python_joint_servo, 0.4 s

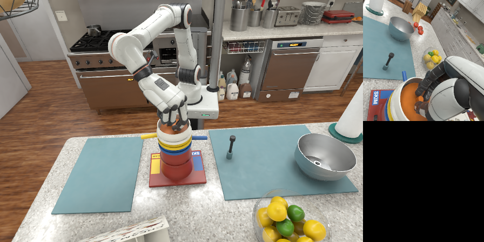R joints 18 14 82 9 97 -117, 611 -28 1188, 1 2 -100, 42 91 2, 9, tips 22 50 176, 34 82 178, 9 80 178, -15 61 80, -31 59 72. Torso joints 529. Base. Camera 1152 64 1653, -76 -9 -64, -9 100 -3
arm.servo_j([0.309, 0.246, 1.435, 0.161, 1.685, -2.048])
arm.gripper.move(0.009)
arm.move_thumb(0.022, 0.050, 0.176)
arm.move_index(0.034, 0.082, 0.178)
arm.move_middle(0.009, 0.080, 0.178)
arm.move_ring(-0.015, 0.061, 0.080)
arm.move_little(-0.031, 0.059, 0.072)
torso.move(0.529)
base.move(0.000, 0.000, 0.000)

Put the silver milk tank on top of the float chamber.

arm.servo_j([0.308, 0.248, 1.384, 0.134, 1.735, -2.038])
arm.gripper.move(0.019)
arm.move_thumb(0.021, 0.046, 0.177)
arm.move_index(0.034, 0.087, 0.178)
arm.move_middle(0.009, 0.086, 0.178)
arm.move_ring(-0.014, 0.058, 0.088)
arm.move_little(-0.030, 0.055, 0.082)
